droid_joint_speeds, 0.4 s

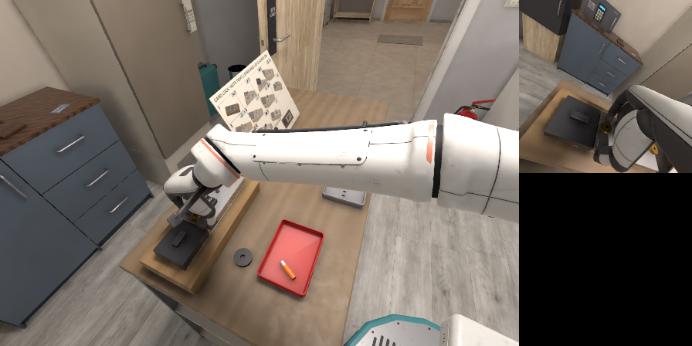R joints -3 28 80 -18 41 1, 796 45 77, 0 0 -100, 100 -7 0, 14, tips 24 42 155, 25 92 157, 9 62 105, -14 57 94, -31 56 84. Torso joints 385. Base. Camera 444 241 581, 41 -58 -70, -85 -53 -7

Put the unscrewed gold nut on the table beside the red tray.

[0.00, 0.00, 0.00, 0.00, 0.00, 0.00, 0.93, 0.000, 0.014, 0.001, 0.000, -0.011, 0.000, 0.000, 0.000, 0.000, 0.000, 0.000, 0.000, 0.000, 0.000, 0.000, 0.000, 0.000, 0.000, 0.000]
